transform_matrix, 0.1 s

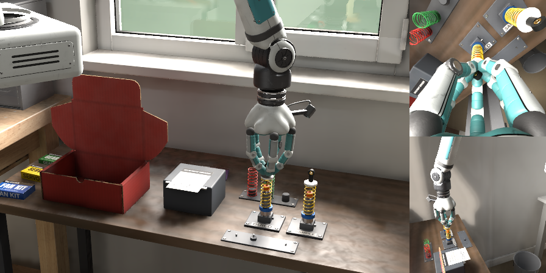R 590 -88 136, 0 0 -100, -92 -40 0, 4, tips 0 -11 147, 10 -3 147, 6 8 147, -6 7 147, -9 -3 147. Base. Camera -226 -966 661, 55 75 -36, 81 -59 1
matrix: 0.399 -0.917 -0.003 0.590 -0.917 -0.399 0.000 -0.088 -0.001 0.003 -1.000 0.136; gripper: 0.004; thumb: 0.000 -0.011 0.147; index: 0.010 -0.003 0.147; middle: 0.006 0.008 0.147; ring: -0.006 0.007 0.147; little: -0.009 -0.003 0.147
base: 0.000 0.000 0.000

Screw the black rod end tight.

matrix: 0.044 -0.999 -0.004 0.591 -0.999 -0.044 0.001 -0.089 -0.001 0.004 -1.000 0.137; gripper: 0.000; thumb: 0.000 -0.001 0.141; index: -0.003 0.003 0.138; middle: -0.004 -0.003 0.139; ring: 0.003 -0.005 0.138; little: 0.007 -0.002 0.137
